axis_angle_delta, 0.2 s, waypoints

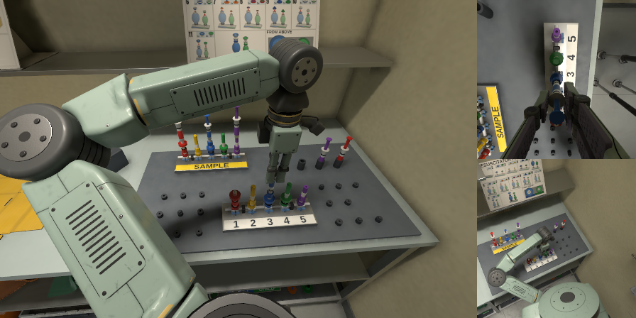R 577 -71 187, 0 0 -100, -99 -11 0, 21. Base. Camera 239 3 534, 74 3 -67, 4 -100 0

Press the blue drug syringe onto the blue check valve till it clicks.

position: 0.0 0.0 -0.7; rotation: -0.06 -0.79 -0.60 0.4; gripper: 1.0
base: 0.0 0.0 0.0
